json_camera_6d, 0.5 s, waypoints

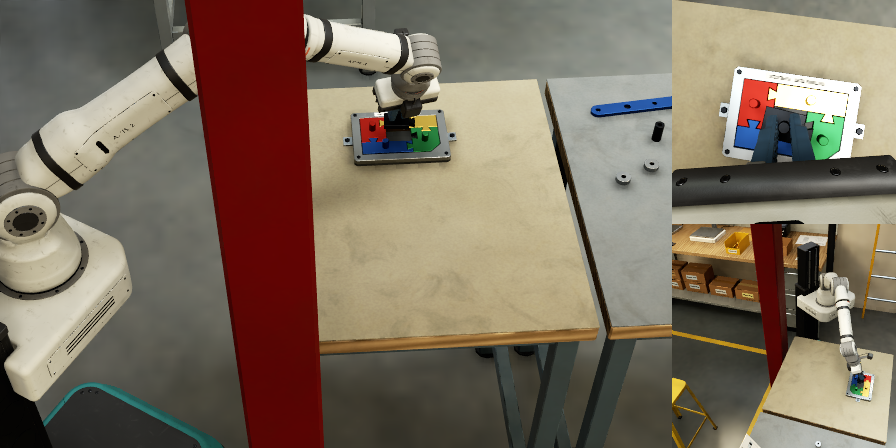R 117 -211 2119, -11 32 94, 96 -21 18, 12. Base. Camera 1517, -2 -67 -75
{"arm": {"position": [0.117, -0.211, 2.119], "rotation": [-0.259, -0.923, 0.284, 0.960, -0.213, 0.181], "gripper": 0.012}, "base": [0.000, 0.000, 0.000]}

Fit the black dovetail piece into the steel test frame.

{"arm": {"position": [0.124, -0.196, 2.140], "rotation": [-0.326, -0.906, 0.270, 0.935, -0.268, 0.230], "gripper": 0.000}, "base": [0.000, 0.000, 0.000]}
